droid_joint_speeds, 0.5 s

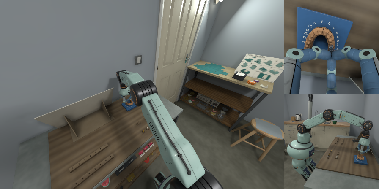R joints 13 50 48 1 75 -86, 623 -149 76, -3 0 -100, 29 96 -1, 2, tips 0 -10 132, 8 5 132, -6 4 132. Torso joints 239. Base. Camera 41 154 650, 60 -51 -61, -64 -77 0

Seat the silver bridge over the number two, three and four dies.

[0.00, 0.01, 0.02, 0.00, -0.03, 0.00, 1.00, 0.000, 0.000, 0.000, 0.000, 0.000, 0.000, 0.000, 0.000, 0.000, 0.000, 0.000, 0.000, 0.000]
